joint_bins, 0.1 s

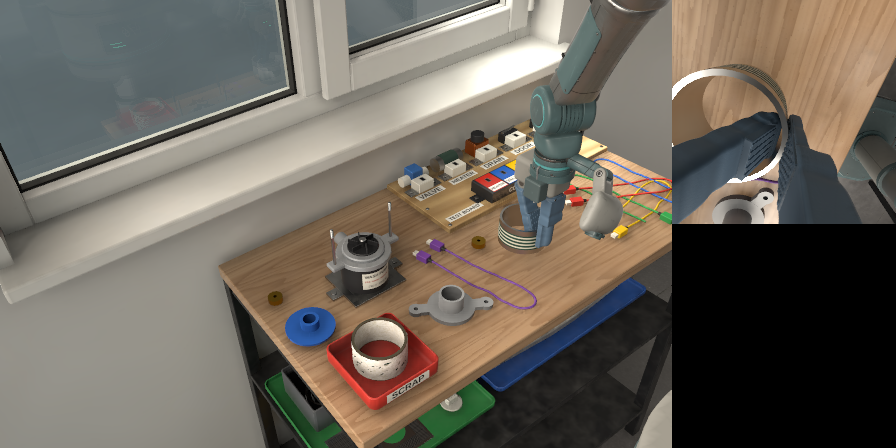R joints 29 55 95 0 30 -117, 538 -279 71, 0 1 -100, -100 4 0, 4. Torso joints 258. Camera 25 460 783, 67 -42 -61, -58 -81 -8

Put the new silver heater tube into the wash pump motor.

121 122 129 128 133 135 0 128
